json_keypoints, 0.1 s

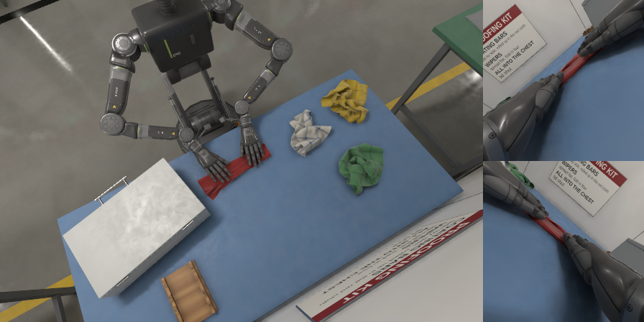R 563 -105 809, 40 12 -91, 88 24 42, 30, tips 56 104 74, 27 144 96, 4 154 101, -18 147 95, -40 123 85. L 560 60 806, 40 -12 -91, -88 22 -41, 30, tips 55 -104 74, 27 -145 96, 5 -153 102, -17 -144 97, -40 -123 86. Base. Camera 1054 -152 2019, -36 12 -92, 46 88 -6
{"right": {"points": [514.9, -120.1, 918.0, 540.7, -111.2, 798.5, 584.5, -99.4, 819.2], "thumb": [55.7, 104.0, 74.1], "index": [26.5, 143.8, 96.3], "middle": [3.9, 153.8, 100.7], "ring": [-17.9, 146.7, 95.0], "little": [-40.0, 123.1, 85.2]}, "left": {"points": [512.5, 74.1, 915.2, 538.1, 65.3, 795.6, 582.1, 54.4, 816.2], "thumb": [55.3, -104.2, 74.0], "index": [27.0, -144.7, 95.8], "middle": [4.6, -153.3, 101.9], "ring": [-17.5, -144.4, 97.1], "little": [-40.0, -122.6, 85.6]}, "base": [0.0, 0.0, 0.000]}

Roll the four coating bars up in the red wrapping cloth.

{"right": {"points": [529.3, -118.3, 915.1, 554.5, -109.3, 795.5, 597.9, -97.7, 815.7], "thumb": [55.8, 103.7, 74.1], "index": [26.5, 143.5, 96.7], "middle": [3.9, 153.0, 101.7], "ring": [-17.8, 144.9, 97.3], "little": [-40.0, 123.1, 85.3]}, "left": {"points": [526.1, 76.0, 914.0, 551.8, 67.2, 794.5, 595.7, 56.1, 815.1], "thumb": [55.9, -104.1, 74.1], "index": [27.1, -145.6, 95.2], "middle": [4.8, -153.0, 102.0], "ring": [-17.4, -144.4, 97.1]}, "base": [-0.1, 0.0, 0.000]}
